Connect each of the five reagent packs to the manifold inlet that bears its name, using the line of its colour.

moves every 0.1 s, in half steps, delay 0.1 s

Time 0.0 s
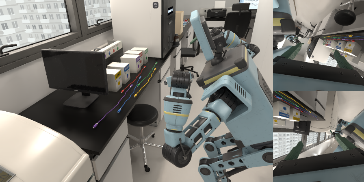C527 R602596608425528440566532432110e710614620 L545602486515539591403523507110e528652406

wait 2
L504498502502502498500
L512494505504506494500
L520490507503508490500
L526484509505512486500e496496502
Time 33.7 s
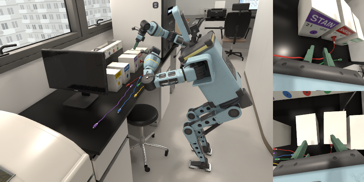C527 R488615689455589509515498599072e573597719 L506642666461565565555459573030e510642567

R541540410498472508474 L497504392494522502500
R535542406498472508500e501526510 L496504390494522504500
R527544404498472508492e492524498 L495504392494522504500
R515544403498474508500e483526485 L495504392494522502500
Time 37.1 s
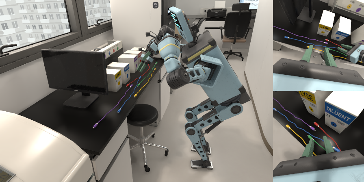C527 R494639610445578470451499587032e545614698 L504596561436575518527501596038e545605492

hold
hold
hold
hold
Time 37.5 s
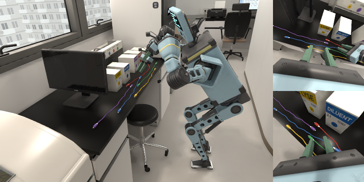C527 R493639610445578470451499587032e545614698 L504596561436575518527501596038e545605492

R492504494500498500500
R481508487498494502500
R465514472496488504500
R448520461494484506500
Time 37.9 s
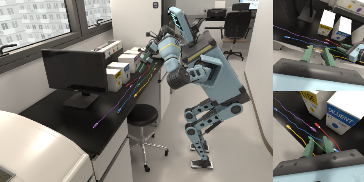C527 R492640609445577468449500586032e545615698 L504596561436575518527501596038e545605492

R436524453494480508500
R431528449494478508500
R444532457494482508500
R458538470494488506500
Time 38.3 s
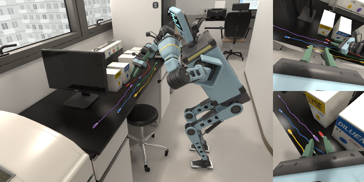C527 R480644601447574459439500579032e543621689 L504596561436575518527501596038e545605492

R473538487
R484534501500498502500e500512498
R486522507
R484508509
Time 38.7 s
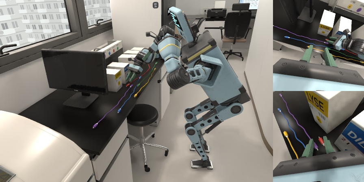C527 R472653595448571453433500574032e543626685 L504596561436575518527501596038e545605492

R490504505
hold
R500500500
hold
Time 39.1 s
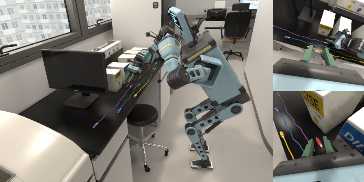C527 R470655597448571453433500574032e543626685 L504596561436575518527501596038e545605492

hold
R500504500500500500497
R502508500
R502512500
R502510500
hold
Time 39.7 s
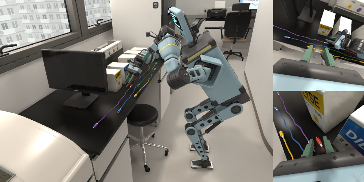C527 R470656597448571453433500574029e543627685 L504596561436575518527501596038e545605492

hold
R500500500
hold
R500500500500500500497
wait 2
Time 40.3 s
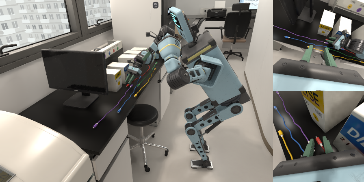C527 R470657597448571453433500574029e543627685 L504596561436575518527501596038e545605492

hold
R500506500
R500510500
R500512500
R500512500
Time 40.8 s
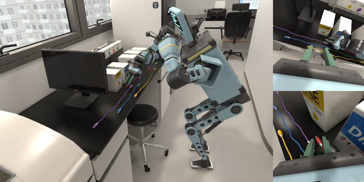C527 R470658597448571453433500574026e543628685 L504596561436575518527501596038e545605492

R500512500
R500512500
R500510500
R500510500
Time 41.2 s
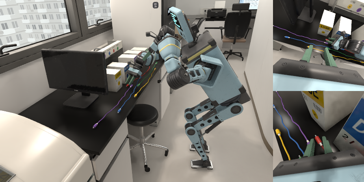C527 R470660597448571453433500574026e543630685 L504596561436575518527501596038e545605492

R500512500
R500512502
R500500500
hold
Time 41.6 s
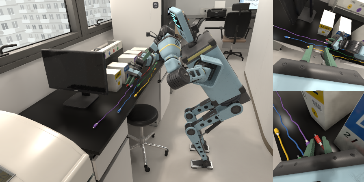C527 R470662597447570452433500574026e543631686 L504596561436575518527501596038e545605492

hold
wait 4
R498500496
R496500494500500500473
R496500494
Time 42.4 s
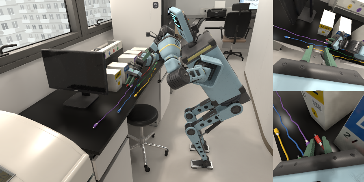C527 R470662596448571453433500574026e543631685 L504596561436575518527501596038e545605492

hold
hold
hold
hold
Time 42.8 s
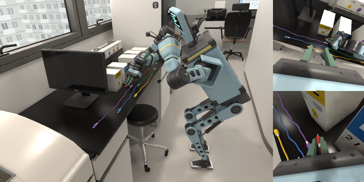C527 R470662596448571453433500574013e543630684 L504596561436575518527501596038e545605492

hold
hold
hold
hold
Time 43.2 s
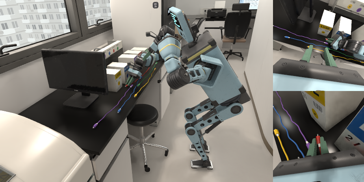C527 R470662596448571453433500574013e543630684 L504596561436575518527501596038e545605492

R502488500
R502470502498502498500
R508446510498508498500
R517426519498514498500
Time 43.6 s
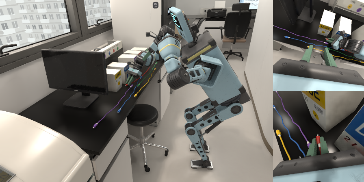C527 R470659596448571453433500574013e543629684 L504596561436575518527501596038e545605492

R526414531496522498500
R532410540496528498500e506446538
R534410548496532498500
R533412550494534496500
